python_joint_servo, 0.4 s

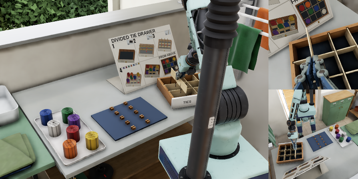R joints -1 38 -28 116 -66 -26 61, 609 -173 112, 62 -4 -78, -7 -100 0, 2. Torso joints 386. Base. Camera -555 484 816, 81 -29 -51, -33 -94 1
arm.servo_j([-0.022, 0.664, -0.486, 2.023, -1.156, -0.458, 1.069])
arm.gripper.move(0.002)
torso.move(0.386)
base.move(0.000, 0.000, 0.000)

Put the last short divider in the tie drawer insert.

arm.servo_j([-0.018, 0.673, -0.487, 2.018, -1.161, -0.465, 1.061])
arm.gripper.move(0.000)
